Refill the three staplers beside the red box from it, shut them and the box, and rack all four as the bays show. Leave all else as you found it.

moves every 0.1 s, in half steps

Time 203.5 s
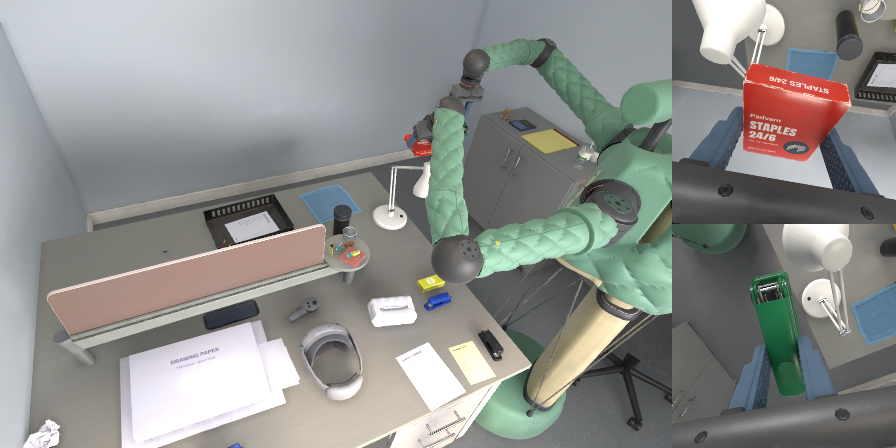C542 R632685611500600501402500481027e731645689 L587687564484585551405500470070e587672415

B508484505
B510478507
B512472509
B515467510
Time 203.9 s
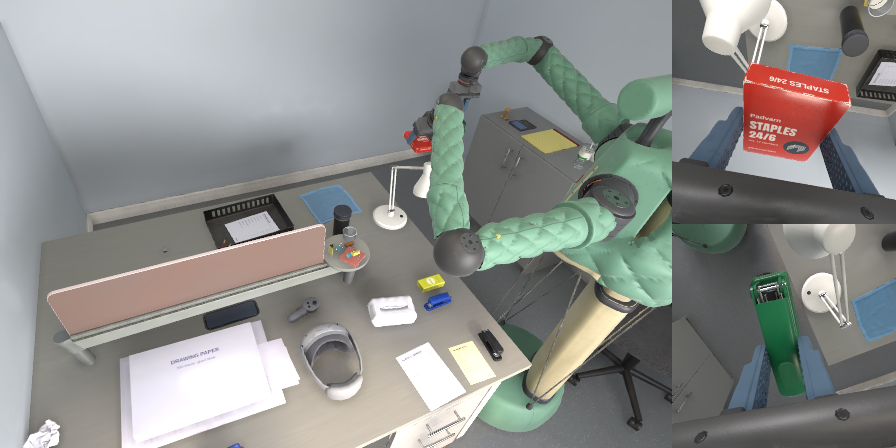C542 R632686617500600501402500479027e730645699 L587687570483585550405500468070e590672423

B518462512
B520458513
B522454514
B525448516
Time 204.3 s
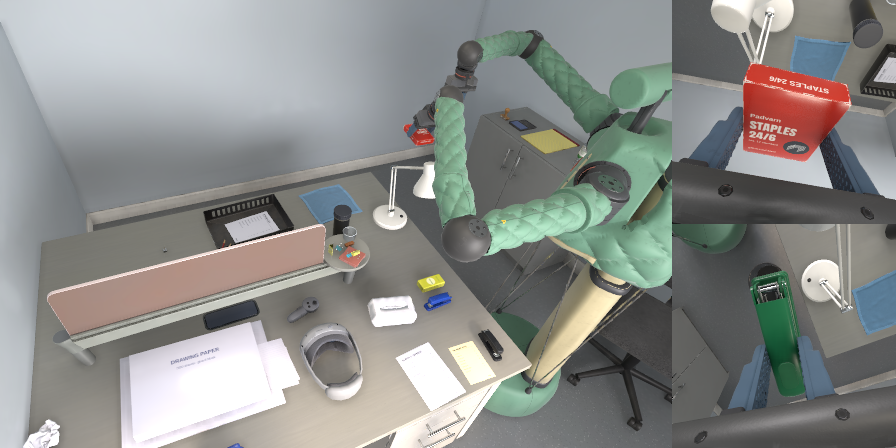C542 R632685633500600501403500475027e726645717 L589687584481585550407500464070e598672436

B526445517
B527442517
B529439518
B530437519
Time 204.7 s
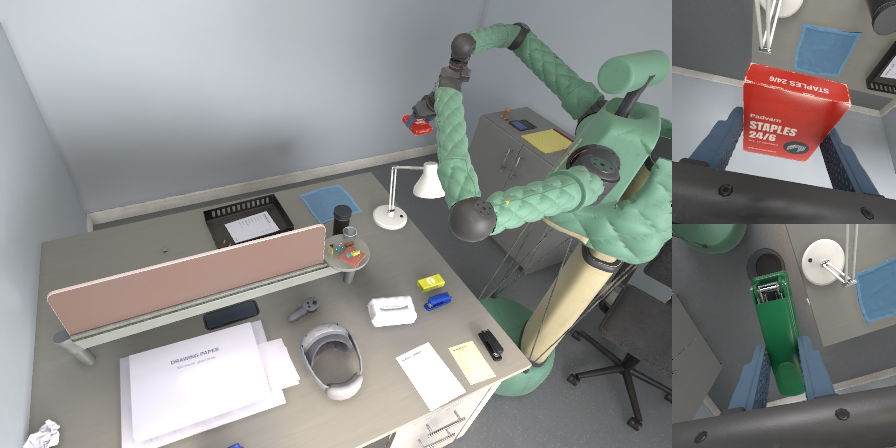C542 R630686654500600501405500470027e720645742 L590687602478585548409500459070e606672454

B531435520
B531435519
B532434520
B532434520
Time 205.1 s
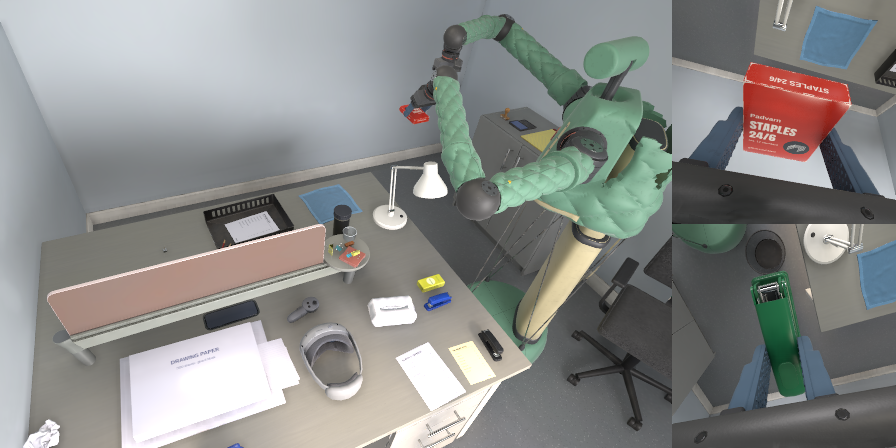C542 R628686674500600501406500465027e711645770 L590687620476585547411500454070e616672476

B532433520
B531435519
B530436520
B529440519
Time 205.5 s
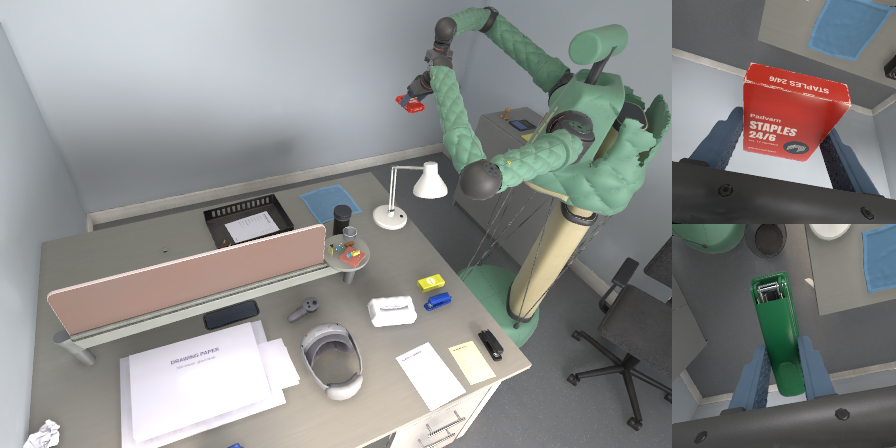C542 R623686697500600501409500459027e701645797 L589687641473585545414500449070e623672498

B529441518
B526445516
B524447516
B524450515
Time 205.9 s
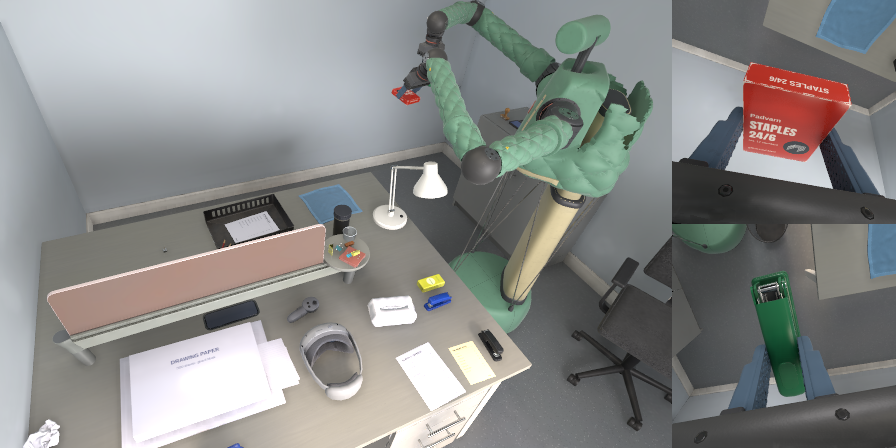C542 R618686718500600501411500454027e690645821 L587687661470585544417500444070e629672518

B521456513
B519459512
B517464512
B515470510
